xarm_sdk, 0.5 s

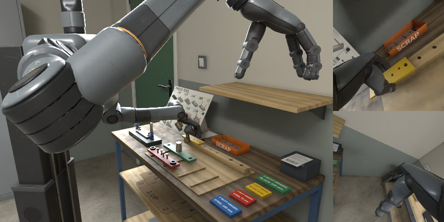R 544 -267 528, 0 0 -100, 100 0 0, 96, tips 17 -13 122, 29 106 123, 6 107 125, -18 107 121. L 406 593 50, 1 0 -100, -81 -59 0, 42, tips 17 -19 123, 26 -77 124, 6 -78 124, -15 -78 121. Base. Camera 390 -765 590, -9 96 -27, 100 9 -3
right.set_servo_cartesian([544.3, -266.8, 527.7, -180.0, 0.0, 90.0])
right.set_gripper_position(850)
right.move_thumb(16.8, -12.7, 121.9)
right.move_index(29.1, 106.0, 123.5)
right.move_middle(5.6, 107.0, 124.6)
right.move_ring(-18.0, 106.8, 121.1)
left.set_servo_cartesian([406.2, 592.5, 50.4, -179.8, -0.4, -54.0])
left.set_gripper_position(372)
left.move_thumb(16.5, -18.9, 123.2)
left.move_index(26.3, -77.1, 124.4)
left.move_middle(5.6, -77.8, 124.1)
left.move_ring(-15.3, -77.5, 121.0)
base.move(0.0, 0.0, 0.0)

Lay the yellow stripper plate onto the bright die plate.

right.set_servo_cartesian([544.3, -267.0, 527.8, -180.0, 0.0, 90.0])
left.set_servo_cartesian([352.7, 612.9, 100.4, -179.7, -0.4, -54.0])
left.set_gripper_position(243)
left.move_thumb(19.4, -50.4, 113.5)
left.move_index(24.3, -57.9, 120.4)
left.move_middle(5.6, -68.9, 122.2)
left.move_ring(-15.3, -72.4, 120.1)
